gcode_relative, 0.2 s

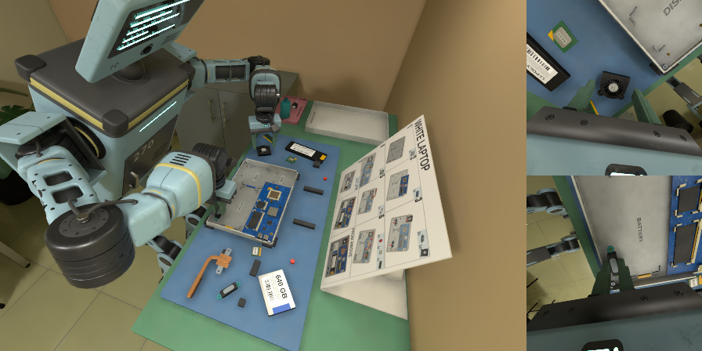R 384 -98 31, 0 0 -100, 100 1 0, 14. L 414 229 51, -2 3 -100, -88 -48 0, 66. Base. Camera 666 -494 646, -24 67 -71, 94 34 1

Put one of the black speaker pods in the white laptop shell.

T1 G91 G1 X0.0 Y0.0 Z-0.9 A0.0 B0.0 C0.0 S29.2
T2 G91 G1 X-0.1 Y-0.1 Z-6.1
